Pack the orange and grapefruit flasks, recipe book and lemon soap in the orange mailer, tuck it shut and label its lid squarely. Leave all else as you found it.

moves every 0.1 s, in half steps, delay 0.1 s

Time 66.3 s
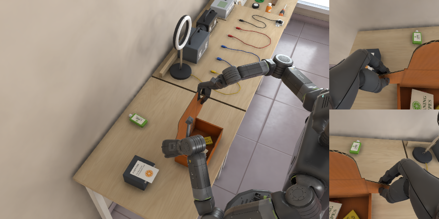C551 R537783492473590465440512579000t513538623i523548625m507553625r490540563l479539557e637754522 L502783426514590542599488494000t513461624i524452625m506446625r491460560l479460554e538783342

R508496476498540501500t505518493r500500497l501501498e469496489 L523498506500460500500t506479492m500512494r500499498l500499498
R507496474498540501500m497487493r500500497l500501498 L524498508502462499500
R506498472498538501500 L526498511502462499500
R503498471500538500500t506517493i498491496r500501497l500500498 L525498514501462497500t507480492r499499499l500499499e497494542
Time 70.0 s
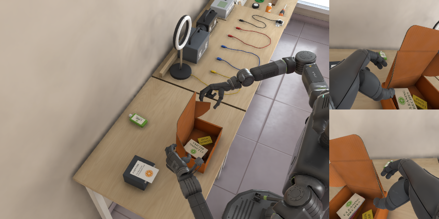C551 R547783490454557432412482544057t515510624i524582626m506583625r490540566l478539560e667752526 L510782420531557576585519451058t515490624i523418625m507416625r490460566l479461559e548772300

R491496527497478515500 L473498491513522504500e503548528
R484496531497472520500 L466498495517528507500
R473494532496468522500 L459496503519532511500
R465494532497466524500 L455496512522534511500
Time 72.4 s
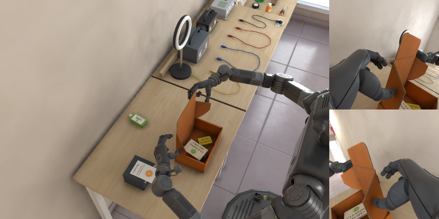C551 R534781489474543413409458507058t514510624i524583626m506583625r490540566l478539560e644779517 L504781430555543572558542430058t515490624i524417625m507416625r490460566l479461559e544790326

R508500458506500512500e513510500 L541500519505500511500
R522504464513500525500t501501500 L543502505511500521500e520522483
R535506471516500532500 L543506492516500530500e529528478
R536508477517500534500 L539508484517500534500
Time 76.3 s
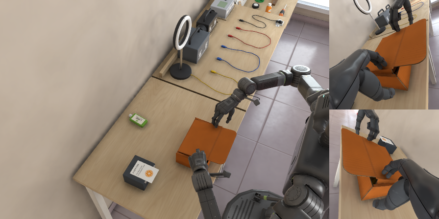C551 R564803473482595474416471455075t514501625i524594624m506589625r490540571l479538561e666772522 L534803416511595530511529405058t515490624i524417625m506416625r490460566l479461559e551785306

Rt499475484i498522488m498530486r498580521l489579522
Rt501487489i499512492r500563496l490573494
Rt501495494m500508494r503530490l497538482
Ri500502498r501512494l502511490
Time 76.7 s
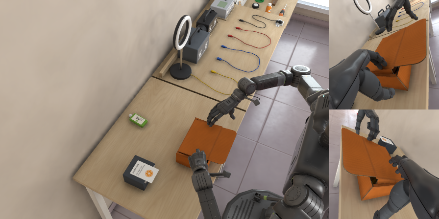C551 R564803473482595474416471455096t514465609i521628609m504628611r486619611l469611598e665772522 L534803416511595530511529405058t515490624i524417625m506416625r490460566l479461559e551785306

R502494499m500501499l502506493 L502496499
R504472503 L503474501
R505446506500504500500 L496450506501504502500
R497426499500522504500 L479444533501516502500m500501501
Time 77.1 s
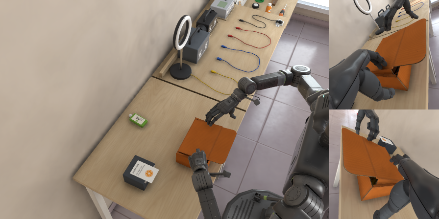C551 R564802473482595474416471455096t515464606i521630607m504630608r487631605l470623586e666771523 L534802416511595530512529405058t515490624i524417625m506416625r490460566l479461559e550784306

R486422482502540508500 L459454564502528504500
R466418459502552513500e453512497 L446470593504538507500m500499500
R453424443502558513500e405538486 L445486603505542511500m500499499
R447432431500562513500e366550470 L450506609504546516500
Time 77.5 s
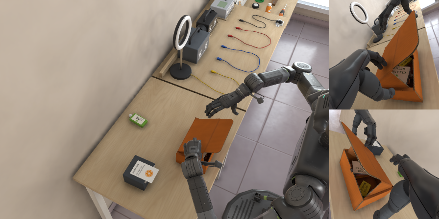C551 R561787471472594480409468474096t515464606i521630607m504630608r487631605l470623586e663768524 L528793426513595529495530405058t515490624i524417625m506417626r490460566l479461559e542783322

R448442425501564515500 L459520609505546522500
R457464416500562518500 L464530606506540524500t500498500
R465486410501560520500 L471540598506534520500
R480516425500552518500 L482548570505524513500t501493500
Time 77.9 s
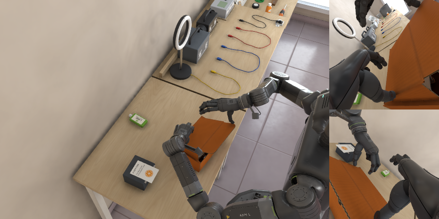C551 R551776457458591495410459513096t514464606i521630607m504630608r487631605l470623586e634777515 L518795448511595528462530412063t514495624i524417625m506416625r490460566l479461559e536780351

R493538447500542513500t501500500e425538424 L495550539505516509500t501493500
R512566467501526511500t501500500e483542457 L506550512503508505500t501493500
R523578479505512509500e521544485 L513552500t503492500
R524586490506502508500e544546498 L512546501t503491501
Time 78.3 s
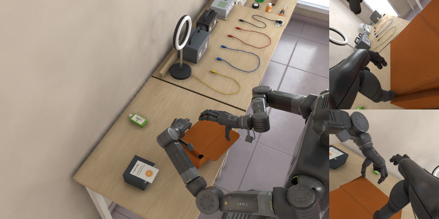C551 R548782445449586509422450538096t515464606i521630607m504630608r487631605l470623586e617786500 L516802458507595529449529419062t513494624i524417625m506416625r490460566l479461559e537779363

R518580495505500509500e546540501 Lt505491501
R509570500505500511500e540532504 Lt508491502
R504556503506500512500 L505542504t509490501
R504544500507500514500 Lt510489501
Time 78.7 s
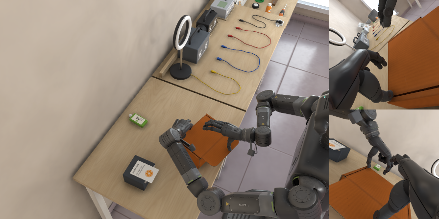C551 R552797443443581513427443537096t515464606i521630607m504630608r487631605l470623586e625794499 L516803457505596528448526419061t510493623i524417625m506416625r490460566l479461559e537779363

R510540497508500516500 Lt511489501
R513544495509498518500
R512546496509500518500 Lt512490501
R511546499510500520500e524518494 L506540504t513491501
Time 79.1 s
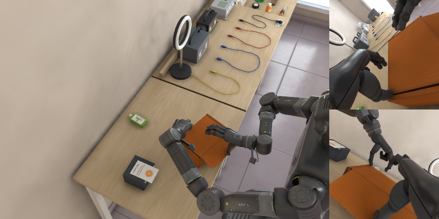C551 R554805442435574517433433533096t515464606i521630607m504630608r487631605l470623586e631798499 L516803457504596528448526419057t511489624i524417625m506416625r490460566l479461559e537779363

R507538501511500521500
R500526504509500518500 Lt514494501
R491514509506500512500 Lt514495501
R479498515 Lt515496501
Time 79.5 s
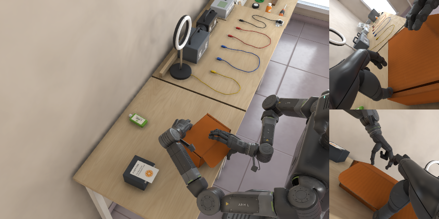C551 R556812441426564522442424529096t516463606i521630607m504630608r487631605l470623586e636802498 L516803457504596528448526419054t512486624i524417625m506416625r490460566l479461559e537779363

R470490520t499500501 L508538503503498492500t515497501
R462478522 Lt516499501
R462474522t498501501 L505538502501496493500t517500501
R472478519t497501501 Lt518501501
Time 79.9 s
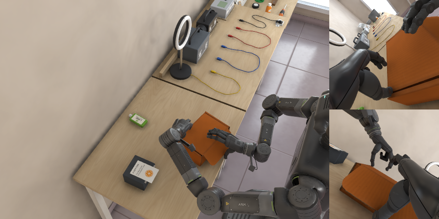C551 R553811443425562522444422528096t516463606i521630607m504630608r487631605l470623586e635801499 L516803458504596529448527419053t511485624i524417625m506416625r490460566l479461559e537779363

Lt518502501
Lt518503500
Rt498501501 Lt519505500
R489494505 Lt519506500
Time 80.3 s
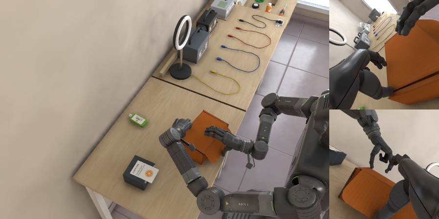C551 R550809445425562522444422528096t514463606i521630607m504630608r487631605l470623586e634799499 L516803458504596529448527419053t513484624i524417625m506416625r490460566l479461559e537779363

R495494503l499502497 L505534497t519506500
R502494499499500498500t499502500e494496501 L504524498t520507500
R506490495495502491500e490496498 L503518496t520508500
R507480492493506486500t500502500e482498491 L500514491t518508500
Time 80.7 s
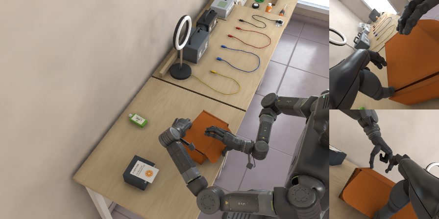C551 R551809444426563521443423528096t513463606i521630607m504630608r487631605l470623586e634799499 L516803459505596529448527419055t518487624i524417625m506416625r490460566l479461559e537779363

R504464495491508482500t501502501e475498486 L495512487t514507499
R499446498490510480500e464492487 L492514480
R493434504488510481500t502502502e456484489 L487512475t509508499
R489428510487510480500 L485512472t505510500
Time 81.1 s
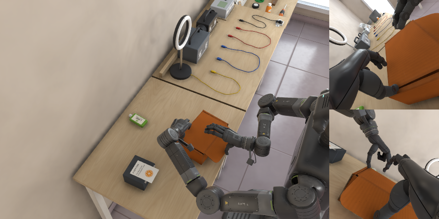C551 R552802444435573521436433537096t514464605i521630607m504630608r487631605l470623586e629799497 L515803458506595529449528419054t528486624i524417625m506416625r490460566l479461559e537779363

R486430516489508479500t501500501 L485512474t500510500
R482430523490508480500t500499500 L487510480t497511500
R481438528490508485500 L490496489t494512500
R482446530492508488500t500499499e467468501 L495472503502502499500t493511500
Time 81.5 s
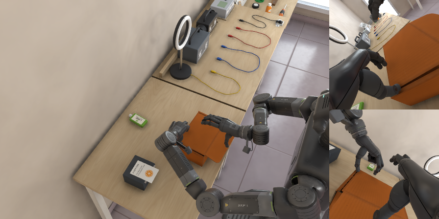C551 R549789447447583518430446546096t515464607i521630607m504630608r487631605l470623586e620794495 L513802454507595529449528419057t531489624i524417625m506416625r490460566l479461559e537779361

R484458526496506493500 L498462530502508499500t491509500
R489468519499504498500 L502474564500518500500t488499500
R497482511 L509498579500520500500t491493500
L519514573500516500500t495492500
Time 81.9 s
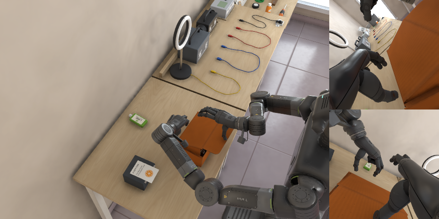C551 R546781452452586517429450550096t515464606i521630607m504630608r487631605l470623586e615789496 L512798462510595529443529423065t518497624i524417625m506416625r490460566l479461559e536773369

R503498501500500500500 L519518546
L512510519
L503502501501500502500
hold
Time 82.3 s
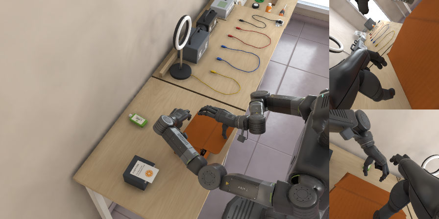C551 R546781452452586517429450550096t515464606i521630607m504630608r487631605l470623586e615789496 L515800471512595528439529426059t515490624i524417625m506416625r490460566l479461559e540768383

L501498497
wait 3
R502500499
hold
hold
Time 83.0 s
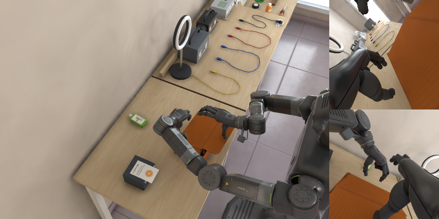C551 R546781452452586517429450550096t515464606i521630607m504630608r487631605l470623586e615789496 L515800471511595528439529426059t515490624i524417625m506416625r490460566l479461559e540768383

hold
R507508505500494500500 L507516496500496500500
R513520512501490502500 L511532495500492500500
R515532508 L513540491
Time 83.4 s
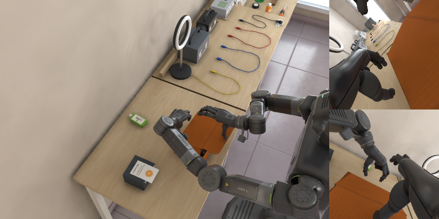C551 R546783453451586516428450548096t515464606i521630607m504630608r487631605l470623586e616789497 L515802470511595528440529425059t515490624i524417625m506416625r490460566l479461559e540769382

R514540497502498504500 L512528494
R513552491503500505500 L508518494
R515560490506500508500e540524504 L504508495500502500500
R513566491508500512500e543524505 L504506498
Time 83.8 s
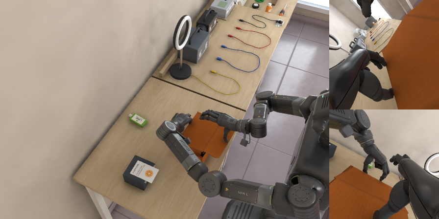C551 R549792453449584516428447546096t515464606i521630607m504630608r487631605l470623586e624794499 L517807469510595529442530424059t515490624i523416625m506416625r490460566l479461559e540775378

R512564492510500515500e542526503
R512554494511500517500e538526499
R513540491511500517500e530522498 Li502501500
R515536490511500517500e528520497
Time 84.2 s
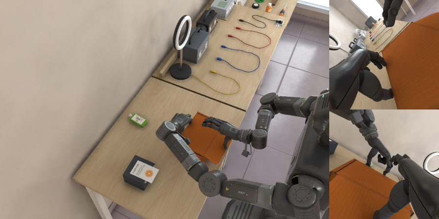C551 R551803452440577522435437542096t515464606i521630607m504630608r487631605l470623586e632798499 L517808470511595529441530425059t515490624i523416625m506416625r490460566l479461559e541775379

R515542490511500517500e529520494
R514542493512500519500e526518493
R510536493513500520500 Li501502500
R504524498511500517500t500500501 Li501502501
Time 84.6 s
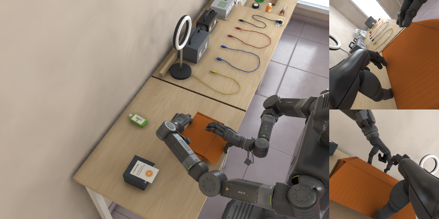C551 R554811450432568527443427537096t515463606i521630607m504630608r487631605l470623586e637802498 L517808470511595529441530425059t515490624i524416625m506416625r490460566l479461559e541775379

R495510503508500512500
R483494511504500507500 L502502499498500501500
R474488515t498501501 L502502499i500502500
R470478520
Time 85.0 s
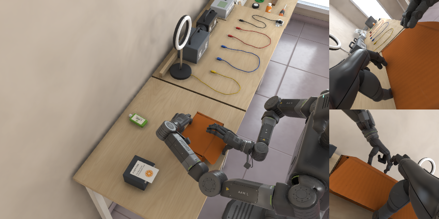C551 R552813451427562530448422533096t516463606i521630607m504630608r487631605l470623586e639804497 L517807470511595529441530425059t514490624i524416626m506416625r490460566l479461559e541775379

R470474520t497501500 L504502498498498501500
R479478515t498500500
Rt499500499 Li501503500
Lt503499501
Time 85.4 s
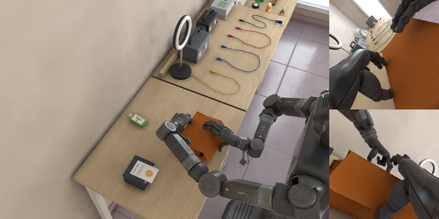C551 R548810453427561530448422533096t515464607i521630607m504630608r487631605l470623586e637802499 L517807470511595529442530424059t513490624i524416626m506416625r490460566l479461559e541775378

hold
Lt504499501
R492488506500500500500 Lt503499500i500502500
R481478512498502496500e482482509 L502504499t502494500i500503500m500502500r500500499l500500499
R475466517496502493500 L502504499498498501500t502490499i499505500m500505500r500500497l501500497
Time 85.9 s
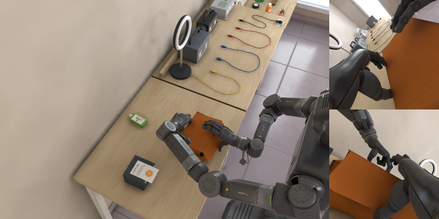C551 R547809454427561530448422533096t515463606i521630607m504630608r487631605l470623586e637801499 L517807470511595529442530424059t514491625i524416625m506416625r490460566l479461559e540775378

R474456515495500491500t499501501 L502502499498494501500t502487499i500507500m500506500
R480450513494500492500t499501501 L502502499496492502500t502492500i500506500m500503500r500500497l501499497
R483446511494500492500 L502502499496494502500t502498500i500504500m500499500r500500497
R485446510494500492500 L501504497498494501500t502502500i500503500r500500497l500500498e495502489
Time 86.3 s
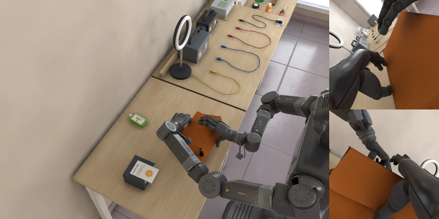C551 R543803456431566528444426536096t515464606i521630607m504630608r487631605l470623586e633797501 L517806470510595530445530422047t513481624i524417625m506422625r490460563l479461556e540776377

R487446509495500491500 L501504497498494501500t502504500i500502500m500498500r500499498l500499498
R490456507497500495500 Lt502504500i500501500m500498500l500499499
Lt502504500r499499500l500500501
Lt501504500r499500502l500501502
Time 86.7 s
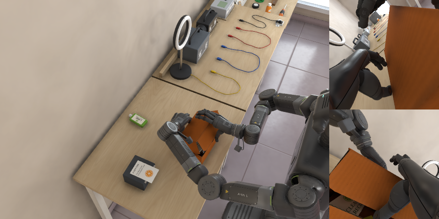C551 R541794458434571526440430539096t515464606i521630607m504630608r487631605l470623586e629794502 L516806470509595530448530420050t514483624i523417625m507419625r490459560l479460554e540776376

R500496500500500500500 Li501501500m500499500r500500502l500501502
Lr500500502l500500502
Rt492503503i502495506m500495507r498495506l494499502 L503504496498500501500t502503500i501500500r500500502
Rt483506504r499495506l498489511 Ll501500502
Rt483507504i501487508m499488506r499485508l501492508
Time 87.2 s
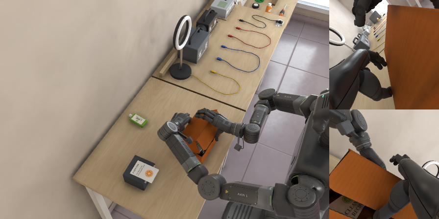C551 R541793458435571525440430539096t514464607i521629609m504630610r487630606l468622587e628793502 L516806470508595530448530420054t514486624i523417625m507418625r490459563l478460557e540776375

Rt483507502i501485507m499485505r499485507l501491508 Lr500500501
Rt489505501i501485507m499488505r497484506l498487509
Rt493505501i501487505m499491505r499484505l495486508
Rt497509504i500487504m500491504r500484504l497486507
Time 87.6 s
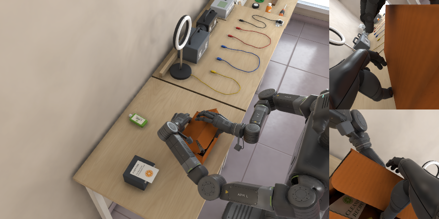C551 R541793458434571526440430539096t495471611i523612619m503614618r485612616l467607600e628793502 L516807470508595530448530420056t515488624i523416625m507418625r490459564l479460558e540776375

Rt495521508i499487504m500489504r501485503l500486506 Lm500499500
Rt495520506i499489503m500489503r501486502l503486504
Rt496515504i499489502m500489503r501487502l504487503
Ri499488502m500488502r501488501l504486503
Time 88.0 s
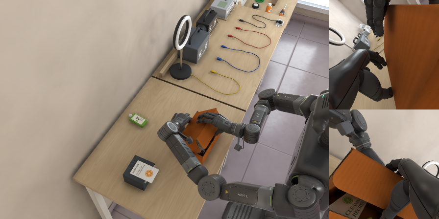C551 R541793458435571526440430539096t491483616i523595624m503601624r485592621l465590609e628793502 L516807470508595530448530420056t515488624i523416625m507417625r490459564l479460558e540776375

Ri499488502m500488502r501489501l503486502
Ri500489501m500488501r501489500l503486501
Ri500487500m501488501r501489500l504486500
R498498501496500497500i499487499m501488500r501488499l504486500e495494503
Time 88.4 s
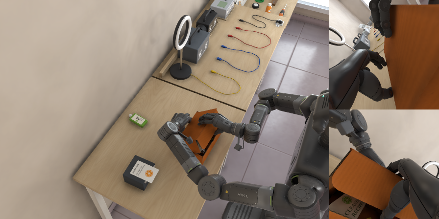C551 R541793458435571526439430538082t491486617i522581626m503585626r486579622l469578611e628793502 L516807470508595530448530420056t515488624i523416625m507417625r490459564l479460558e540776375

R499502503493500490500i499486499m501488500r501487499e494490505
R498506505491502487500 L504502498498502501500
R496506506490502485500i499490499m500491499
R496504505490500485500t500507502i499490498r500496500l501499500
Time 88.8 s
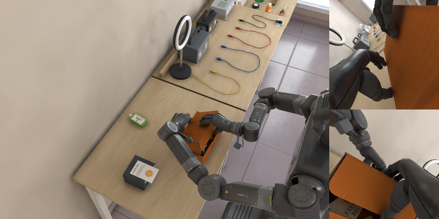C551 R540793459438575524436435541066t489488617i521568626m504571627r487568622l472566611e628792503 L516807470508595529448529420056t515488624i523416625m507417625r490459564l479460558e540776375

R496504502491500487500i499490498r500496499 L502502499498502501500
R498502501494500492500t500506502r501494499
Ri500497499 L504502498500502500500
R500500500i501503499
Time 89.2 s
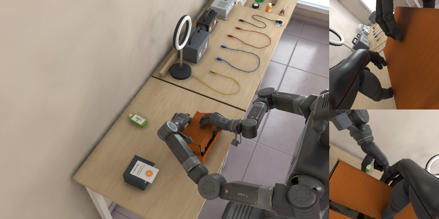C551 R540795459445581519431443545058t489489618i520560625m504565626r487562621l473565611e626791502 L516807470509595529447529420056t515488624i523416625m507417625r490459564l479460558e540776376

hold
Ri500506502
hold
R501502502499498498500i500502501 L503502496
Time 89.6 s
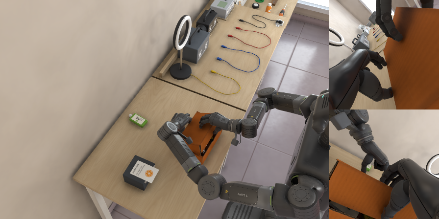C551 R540795459445581519431443545060t489489618i521564625m504565626r488561621l473565611e626791502 L516807470509595530447530421056t515488624i523416625m507417625r490459564l479460558e540776376

R502506504498496496500i500499500 L502502495498500501500
R499510507494496488500
R496516509486498478500 L503502496498502501500
R492516506482498473500e488484504
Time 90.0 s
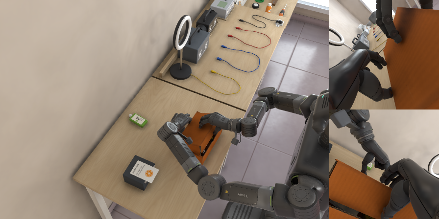C551 R540796460448584516428447545061t490489618i521565626m504565626r488561621l473565611e627791503 L516807470509595529447529420057t515488624i523415625m507417625r490459564l479460558e540776375

R495514503483498475500 L503502496500504500500
R498508501489500483500
hold
R500506500498500496500
